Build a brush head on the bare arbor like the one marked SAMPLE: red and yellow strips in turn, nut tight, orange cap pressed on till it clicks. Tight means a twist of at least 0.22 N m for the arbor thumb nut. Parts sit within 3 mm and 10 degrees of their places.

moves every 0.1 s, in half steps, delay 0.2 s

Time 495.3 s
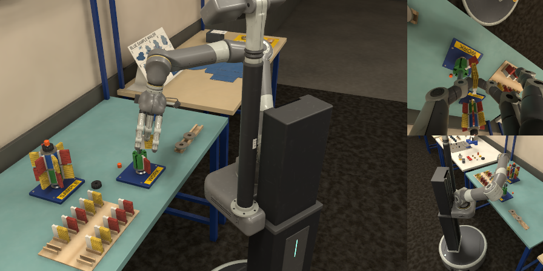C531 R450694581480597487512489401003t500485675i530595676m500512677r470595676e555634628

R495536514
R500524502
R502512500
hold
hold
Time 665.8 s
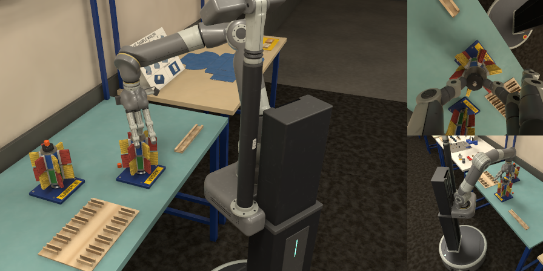C531 R438693587501600500543500410033t500470675i530608671m500526677r470600675e534602587

hold
R500502500
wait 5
R500504502
R500506502500508502500
R500508502500546502500
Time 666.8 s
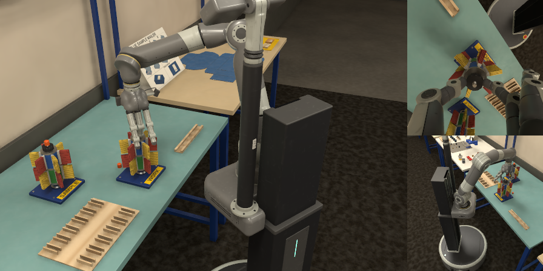C531 R438693587501600500543500410033t500470675i530608671m500526677r470600675e534602587

R500506502500586500500
R498506502500602500500
R500508502500606500500
R500506502502606500500
R500506502502604500500
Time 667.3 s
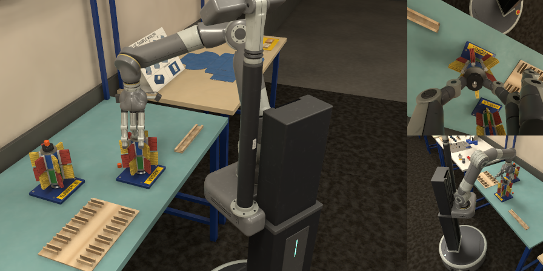C531 R438693587500600500481500402033t500470675i530608671m500526677r470600675e533599579

R502506502500602502500
R502506502500602502500
R502506502500602500500
R502506502500602500500
R502506502500600500500
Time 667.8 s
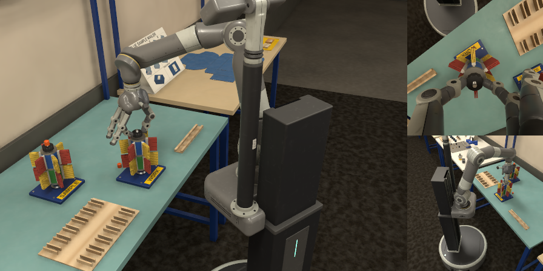C531 R438694587500600500411500454033t500470675i530608671m500526677r470600675e532598573

R502506500500598500500e499498494
R504506500500596500500
R504506500500596500500
R502506500500598500500
R502506500500598502500
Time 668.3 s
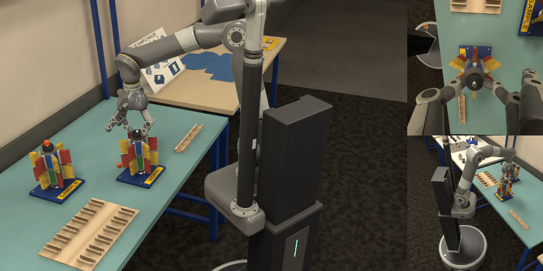C531 R438694587500600500411500546033t500470675i530608671m500526677r470600675e531597569

R502506500500598502500
R502506500500596500500
R502506500500596500500
R502506498500598500500
R502506498500598502500
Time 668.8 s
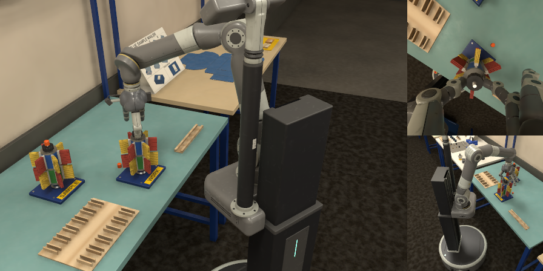C531 R438694587500600500484500599033t500470675i530608671m500526677r470600675e530596567

R502506498500596502500
R502506498500598500500
R500506498500598500500
R500506498500596500500
R500506498500596500500
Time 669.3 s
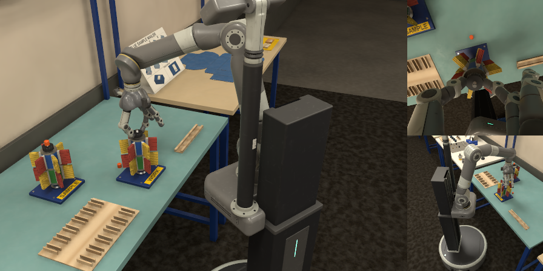C531 R438694587500600500570500571033t500470675i530608671m500526677r470600675e530596564

R500506500498598500500
R500506500500588502500
R500506500500552500500
R500506500
R500506500500502500500
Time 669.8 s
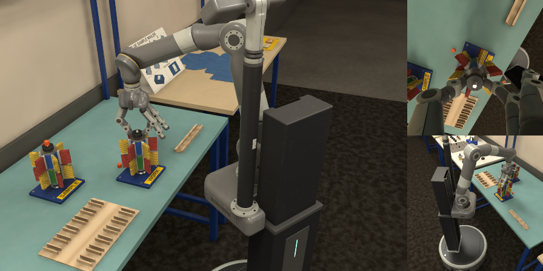C531 R438694587500600500599500489033t500470675i530608671m500526677r470600675e530596563

R500506500
hold
Rt500512497m500481494
R500502500500496500500t500503499m500494499
R500498500500494500500t500499500m500501500
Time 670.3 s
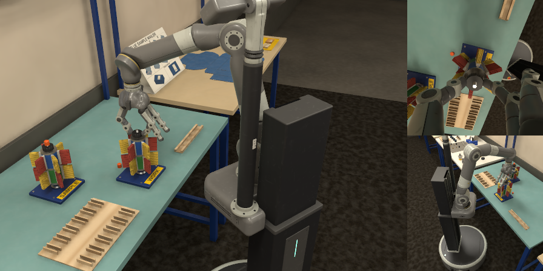C531 R438694587500600500598500482033t500470675i530608671m500526677r470600675e529596562

R500500500500494500500t500498500m500502500
R500500500500492500500t500497500m500503500
R500500500500490500500t500496500m500503500
R500502500500480500500
R500502500500448500500t500499500i500508494m500503500r500512493e503502508
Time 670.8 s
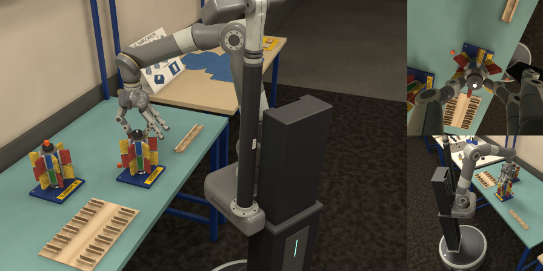C531 R438693587500600500599500489040t500466676i530608671m500530678r470600675e530596562

R500502500500418500500i500507495r500518488
R500502500500408500500i500513490m500502500r500516489
R500504498500406500500r500510492
R500504500500406498500i500506495r500509493
R500502502500406498500i500505495r500508493
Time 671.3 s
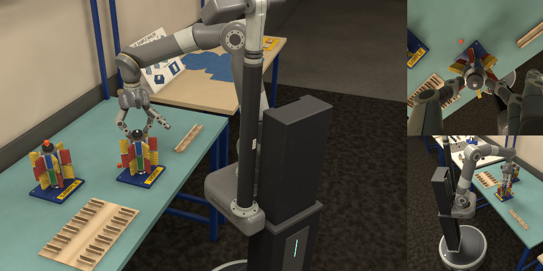C531 R438693587500600500581500558045t500465676i530619662m500533678r470617664e530596564

R500502500498406500500t500499500i500504496r500505496
R502502498498406500500r500503497
R502502500500406500500i500503498
R500502500500406500500r500502498
R500502500500406498500r500504496e503502514
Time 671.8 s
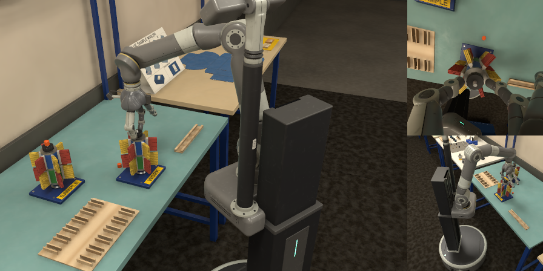C531 R438693587500600500512500599045t500464676i530624658m500533678r470622659e530596565

R500502500500404498500
R500502502500404500500
R500502500500402500500r500503497
R500502500500402498500
R500502500500402498500r500503497
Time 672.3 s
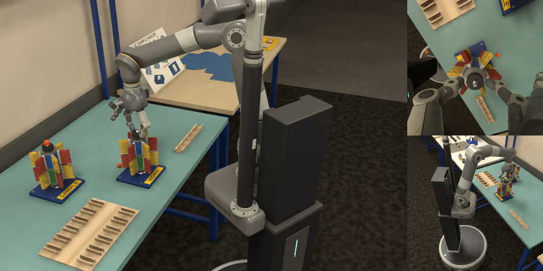C531 R438693587500600500427500568046t500464676i530625657m500533678r470622660e531597568

R502502500500402500500
R502502500500402500500e504502516
R500502500500402498500r500503497
R500502502500402498500
R500502500500402498500
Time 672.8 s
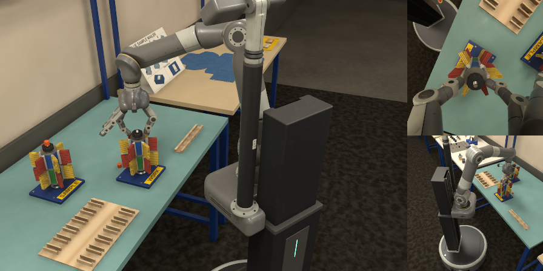C531 R438693587500600500402500479046t500464676i530625657m500533678r470621661e532597571

R500502500500402498500r500503497
R500504500500400500500
R500504500498398500500r500503497e507508529
R500502500500398498500r500503497
R500502502500398498500r500503497
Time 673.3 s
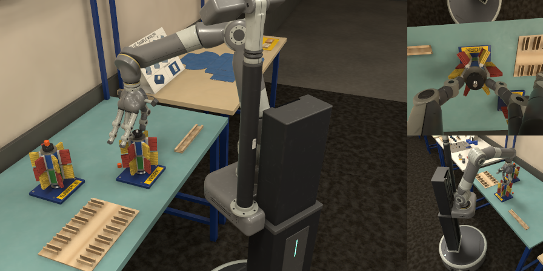C531 R438693587500600500463500407046t500464676i530625657m500533678r470619662e533598576

R500502498500398500500r500503497e507512537
R500502498500398500500r500504497
R500502502500414500500
R500502500500454500500
Rr500505496
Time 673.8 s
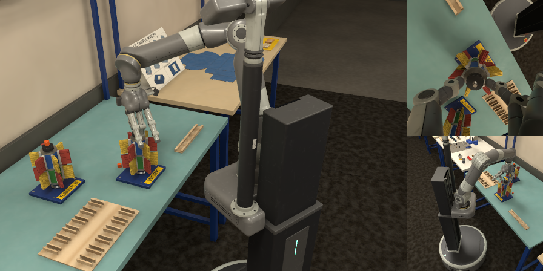C531 R438693587500600500557500418046t500464676i530625657m500533678r470617663e534602586

Rr500505496
Rr500504496
Rt500505500m500495500
R500502500500504500500
R500502500500506500500m500495500
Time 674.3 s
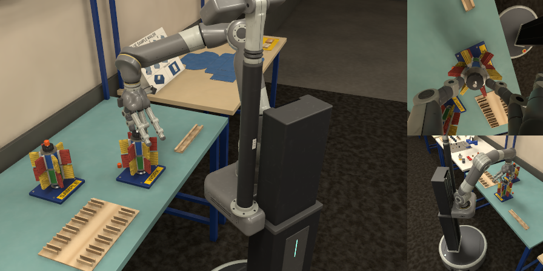C531 R438693587500600500566500425045t500464676i530625657m500533678r470622659e535603588

R500502500500508500500t500505500m500495500
R500502500500508500500m500495500
R500502500500510500500t500501500m500497499
R500502500500528500500t500507498i500497503m500487496r500502499
R500502500500562500500t500514496i500493506m500478492r500498502
